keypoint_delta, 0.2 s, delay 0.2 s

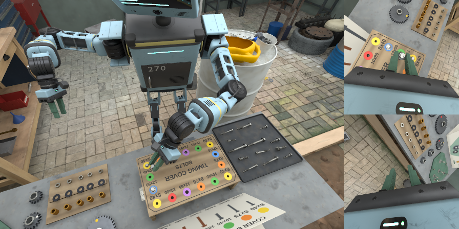R -514 572 494, 5 90 -42, -7 -42 -90, 33. L -85 633 273, -50 79 -34, -54 1 84, 19. Base. Camera 838, -2 77 64, 100 2 0

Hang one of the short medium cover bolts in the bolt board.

R500500500 L485531495497485474478486506
